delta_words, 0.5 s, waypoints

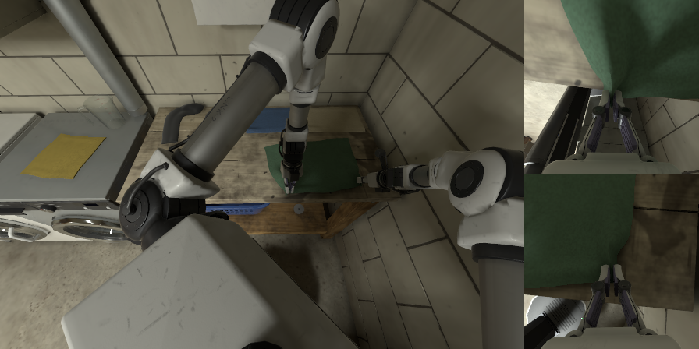R 415 643 387, -7 87 50, 99 0 14, 5. L 109 644 345, 3 97 -24, 99 0 14, 4. Camera 1550, 0 84 54, 100 0 0

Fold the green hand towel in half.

R right 19 up 67 near 21 tipnear 7 cw 2 tipleft 12 close 1 L right 13 up 70 away 10 tipnear 8 cw 3 tipright 1 close 2
